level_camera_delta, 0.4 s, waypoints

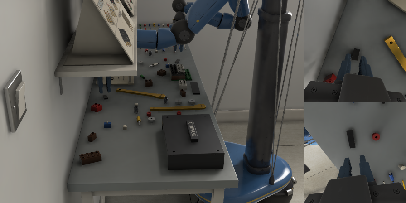R 133 666 2079, 0 100 0, -97 0 25, 22. L -201 685 1595, 0 100 0, 95 0 32, 22. Base. Camera 1505, 0 42 91, 100 1 0

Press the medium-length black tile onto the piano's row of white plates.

R500500500 L500509501500500500500 B500500500
